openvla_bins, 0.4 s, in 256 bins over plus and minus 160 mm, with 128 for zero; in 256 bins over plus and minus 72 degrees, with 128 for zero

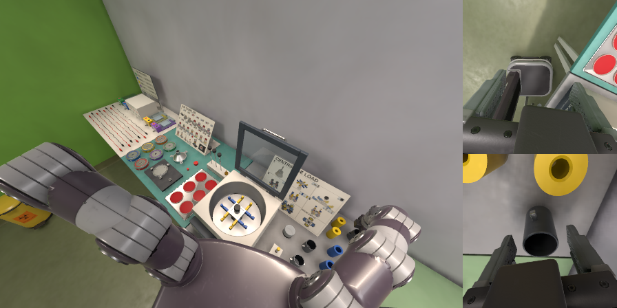R 674 425 819, 14 72 68, 43 -66 62, 75. L -425 311 629, -1 68 73, 43 -66 62, 94. Base. Camera 1739, 0 -68 -73

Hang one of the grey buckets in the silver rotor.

128 128 128 128 128 128 116 128 128 128 128 128 128 255 128 128 128
